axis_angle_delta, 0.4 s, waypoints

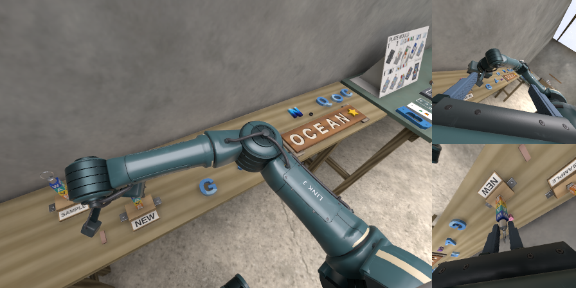R 523 12 134, 32 -25 -91, 63 77 1, 19. L 352 203 338, 37 -93 -7, -85 -37 38, 110. Base. Camera 218 28 632, 46 -44 -77, -61 -79 9

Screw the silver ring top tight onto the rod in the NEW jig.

right position: 0.0 0.0 0.0; rotation: 0.24 0.83 -0.50 0.2; gripper: 4.0
left position: 0.0 0.0 0.0
base: 0.0 0.0 0.0
